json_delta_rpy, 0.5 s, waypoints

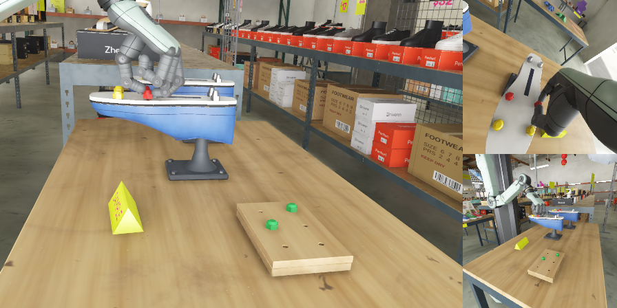R 212 390 163, -9 -11 -99, 60 78 -14, 2, tips 23 41 129, 24 70 132, 8 52 80, -14 49 72. Base. Camera 932 64 297, -77 56 -29, 57 82 6

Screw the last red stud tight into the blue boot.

{"arm": {"position": {"x": -3.4, "y": -2.1, "z": -0.3}, "rotation": {"roll": -0.2, "pitch": -0.3, "yaw": -42.0}, "grip": 0.00, "thumb": {"thumb_x": 0.1, "thumb_y": 9.1, "thumb_z": -5.0}, "index": {"index_x": 2.0, "index_y": -11.4, "index_z": -5.6}, "middle": {"middle_x": 0.0, "middle_y": 1.0, "middle_z": -4.4}, "ring": {"ring_x": 0.0, "ring_y": 1.6, "ring_z": -4.0}}, "base": {"forward": -0.1, "left": 0.0, "turn_left": 0.0}}
